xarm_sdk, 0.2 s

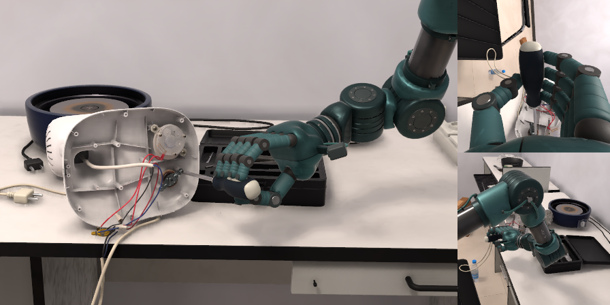R 418 378 121, -52 80 -29, 4 37 93, 24, tips 0 -23 145, 35 18 146, 12 19 146, -12 18 146, -35 16 146. Camera -571 403 510, 94 -1 -33, 0 -100 2
arm.set_servo_cartesian([418.0, 377.9, 120.8, 107.5, -12.8, -151.0])
arm.set_gripper_position(160)
arm.move_thumb(0.0, -23.5, 144.6)
arm.move_index(34.5, 18.5, 146.3)
arm.move_middle(11.5, 19.3, 145.6)
arm.move_ring(-11.5, 17.7, 146.2)
arm.move_little(-34.5, 16.1, 146.3)

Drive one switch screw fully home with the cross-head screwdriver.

arm.set_servo_cartesian([418.7, 377.7, 121.0, 107.3, -12.9, -151.0])
arm.set_gripper_position(62)
arm.move_thumb(0.0, 4.0, 133.3)
arm.move_index(34.5, 6.2, 141.8)
arm.move_middle(11.5, 5.1, 140.3)
arm.move_ring(-11.5, 6.7, 142.4)
arm.move_little(-34.5, 5.9, 142.8)
